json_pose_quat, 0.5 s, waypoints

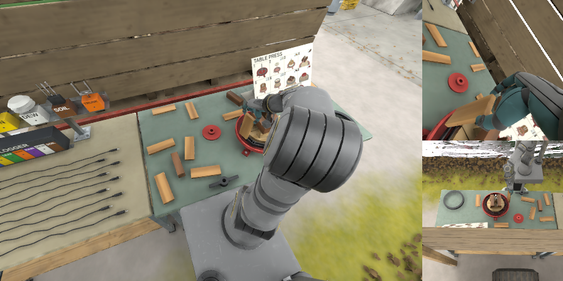R 388 -170 248, 12 -5 -99, 94 33 10, 28, tips 13 12 104, 13 67 105, 5 38 53. Base. Camera 6 134 748, 54 -20 -82, -34 -94 0
{"arm": {"position": [0.388, -0.170, 0.248], "rotation": [0.064, 0.577, 0.814, 0.016], "gripper": 0.028, "thumb": [0.013, 0.012, 0.104], "index": [0.013, 0.067, 0.105], "middle": [0.005, 0.038, 0.053]}, "base": [0.000, 0.000, 0.000]}

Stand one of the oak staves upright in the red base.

{"arm": {"position": [0.378, -0.205, 0.232], "rotation": [0.071, 0.575, 0.814, 0.024], "gripper": 0.014, "thumb": [0.014, 0.023, 0.103], "index": [0.013, 0.056, 0.104], "middle": [0.005, 0.038, 0.054]}}
